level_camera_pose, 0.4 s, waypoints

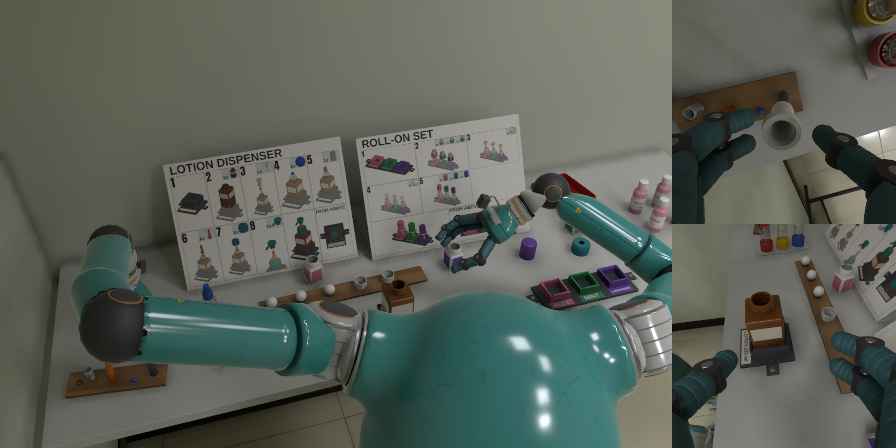R 213 888 999, -82 56 -12, -15 -1 99, 73, tips 0 -46 145, 12 45 147, -12 44 147. L -408 929 825, 0 100 2, 99 1 -15, 45, tips 0 31 146, 12 -30 147, -12 -30 147. Base. Camera 1058, -2 63 78, 100 3 0
R553722500418556488485499599073t500500500i500500500m500500500 L398732456500600502599501485045t500500500i500500500m500500500 B500500500

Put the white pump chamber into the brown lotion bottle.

R553722500418556488485499599074 L398733456500600502599501485035t500495500i500505500m500505500
